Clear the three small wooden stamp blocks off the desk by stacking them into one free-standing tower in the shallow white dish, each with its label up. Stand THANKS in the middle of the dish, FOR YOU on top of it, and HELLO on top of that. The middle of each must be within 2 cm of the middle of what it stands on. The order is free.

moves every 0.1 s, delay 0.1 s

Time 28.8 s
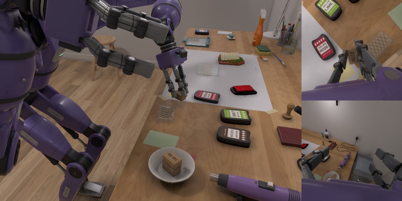C530 R503527349595532497496501400128e416586349 L530615465531590468428500430029e517537565

L493475458e516488458
L493487449500501500500e518497449
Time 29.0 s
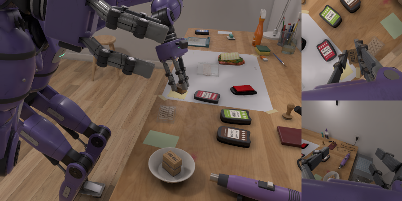C530 R503527349595532497496501400128e416586348 L529603459530590468428500431029e519533561

L492495446499502500500e515502444
L491498445e512503445
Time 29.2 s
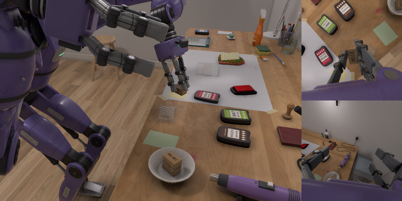C530 R503526349595532497496501400128e416586348 L528600447530590469427500431029e523532549

L491496445499501499500e508502445
L490498446500501499500e504503444
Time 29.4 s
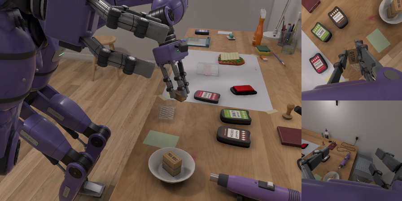C530 R503526349595532497496501400128e416586349 L526599435529590468427500432029e526532536

L491497446499502499500e500501447
L491498446499502500500e496501447
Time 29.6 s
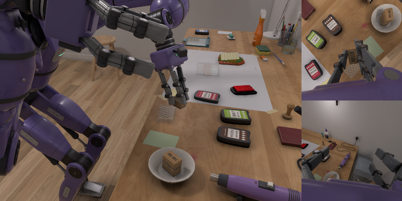C530 R503527349595532497496501400128e416586348 L524599426530590468426500432029e527533524

L492497446
L492497446499501500500
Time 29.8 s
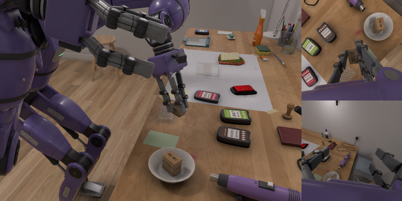C530 R503526349595532497496501400128e416586348 L522599411529590468425500434029e526533512

L492498446499502499500
L492499447
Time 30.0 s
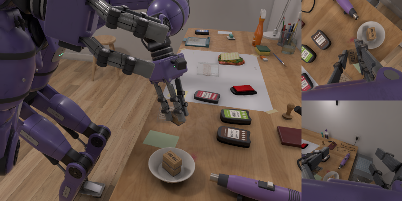C530 R503527349595532497496501400128e416586348 L520598399528590468425500434029e524534500

L492501449499501499500
L493504457499501500500
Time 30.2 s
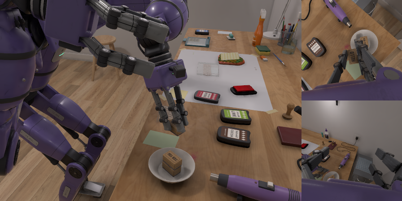C530 R503527349595532497496501400128e416586348 L518598390528590467424500435029e520535489

L495506468
L498505480
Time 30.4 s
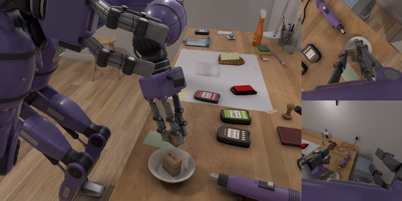C530 R503527348595532497496501400128e416586349 L516599377528590468424500435029e516536480

L500502492499501499500e496498493
hold
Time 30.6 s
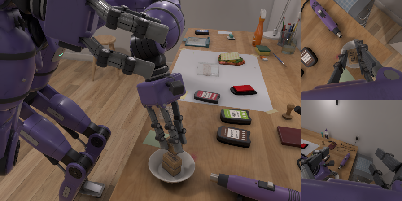C530 R503527348595532497496501400128e416586349 L515600372528590467424500436029e513538475

hold
hold
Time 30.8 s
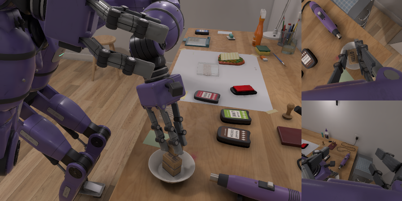C530 R503527348595532497496501400128e416586348 L515600372528590466423500436029e513537475

hold
hold
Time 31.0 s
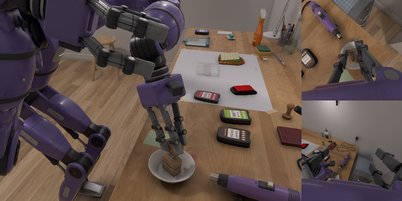C530 R503526348595532497496501400128e416586348 L515600372528590466423500436029e513537475

L501501501
hold
hold
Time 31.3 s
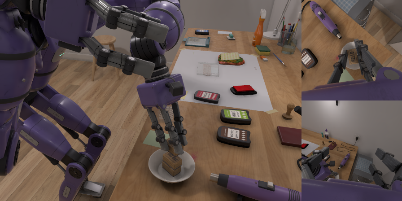C530 R503526349595532497496501400128e416586348 L515600372528590466423500436029e513537475

hold
L499505500
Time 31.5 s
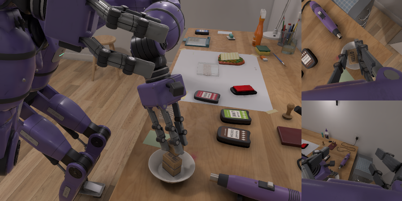C530 R503527349595532497496501400128e416586348 L516600372528590466423500436029e513537475

L499510500
L499511500
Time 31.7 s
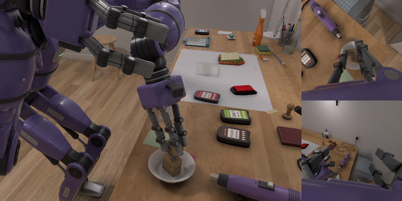C530 R503526349595532497496501400128e416586348 L515602372528590466423500436029e513537475

L500509500
L500507500
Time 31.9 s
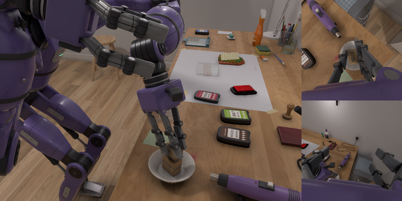C530 R503527349595532497496501400128e416586348 L515604372528590466423500436029e513539475

L500505500500500500521
hold
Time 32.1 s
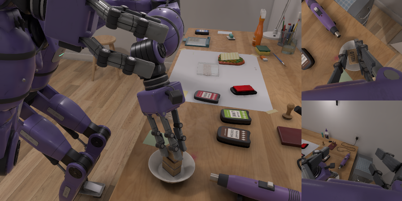C530 R503527349595532497496501400128e416586348 L515605372528590466423500436029e513540475

hold
L500501500
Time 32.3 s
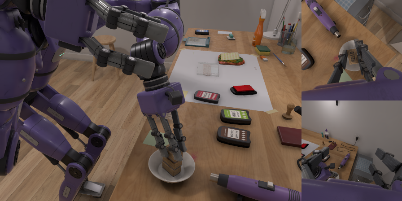C530 R503526349595532497496501400128e416586348 L515606372528590466423500436029e513540475

hold
hold
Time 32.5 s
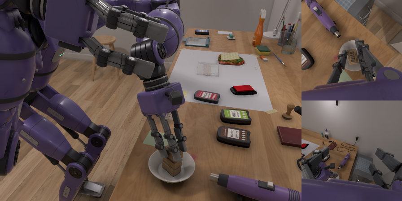C530 R503526349595532497496501400128e416586348 L515606372528590466423500436039e513540475

hold
hold
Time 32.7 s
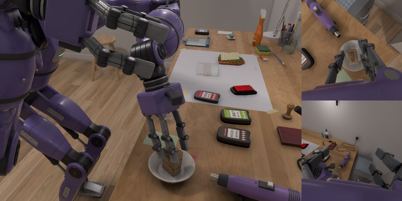C530 R503526349595532497496501400128e416586348 L515606372528590466423500436050e513540475

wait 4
L500499499
hold
hold
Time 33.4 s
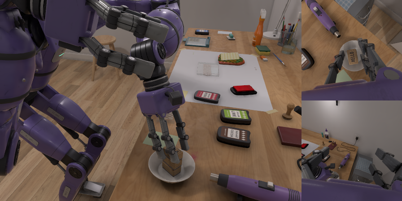C530 R503526349595532497496501400128e416586348 L515606372528590466423500436050e513540475

hold
L499489500500500500540
L499476501500500500540
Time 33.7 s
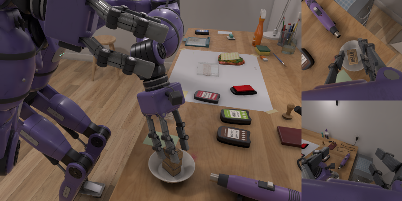C530 R503526349595532497496501400128e416586348 L515606372528590466423500436050e513540475

L496464507500500500540
L492460515500500500540
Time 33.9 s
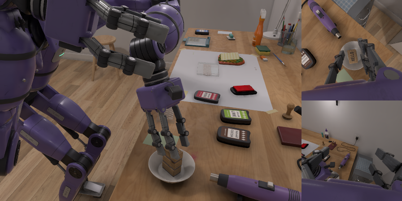C530 R503527348595532497496501400128e416586348 L515602372528590466423500436050e513537475

L487462524500500501540
L483468531500500501540
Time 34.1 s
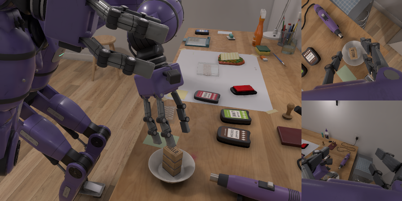C530 R503527348595532497497501400128e416586348 L514594374528590466423500436065e514532478

L482473533500500500539
L483477532501500500500
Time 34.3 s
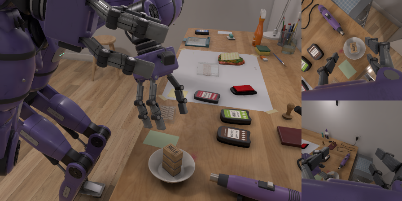C530 R503527348595532497497501400128e416586348 L511586380528590466423500436090e517527484

L486483526
L490489518
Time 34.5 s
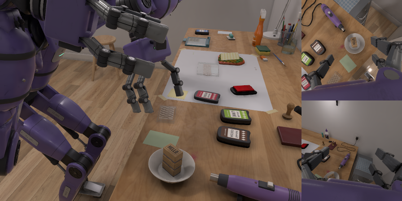C530 R503526349595532497497501400128e416586348 L507580387528589465423500436116e518524489

L495495509
L498499503
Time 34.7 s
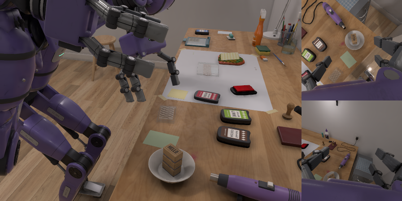C530 R503526349595532497497501400128e416586348 L504577392528590465423500437128e519522492

hold
hold
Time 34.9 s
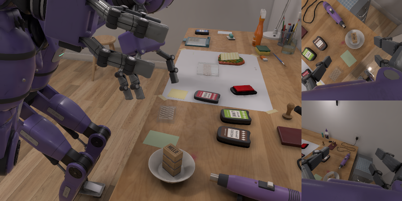C530 R503526349595532497497501400128e416586348 L503576394528590466423500436128e519521492

hold
hold
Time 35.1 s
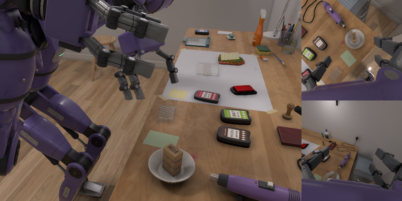C530 R503527349595532497496501400128e416586348 L503576394528590466423500436128e519521492

hold
hold
